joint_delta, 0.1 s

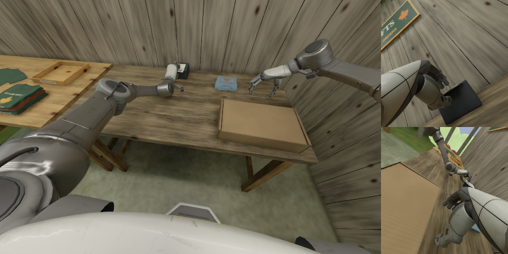R joints 76 59 -83 57 -40 66 100, 721 -268 126, 1 5 -100, 18 98 5, 81, tips 11 2 133, 25 100 135, 7 100 135, -12 100 132. L joints 71 33 -107 38 -45 -42 163, 961 227 79, 86 0 -50, -50 0 -86, 28, tips 15 -29 134, 25 -73 135, 7 -73 135, -11 -43 72. Torso joints 642. Base. Head 9 52. Camera 132 10 534, 61 9 -79, 15 -99 0

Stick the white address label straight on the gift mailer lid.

Rt500500500i500500500m500500500r500500500 L500488497472494512516499t500500500i500500500m500500500r500500500 B500500500
